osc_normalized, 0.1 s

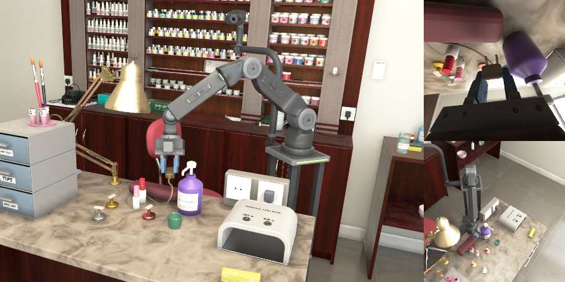R 543 -1 129, 11 34 -93, -87 48 7, 31. Camera 954 1119 572, -43 -86 -27, -90 44 6

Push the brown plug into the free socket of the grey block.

[-0.018, -0.020, 0.036, -0.090, 0.063, -0.017, 1.00]
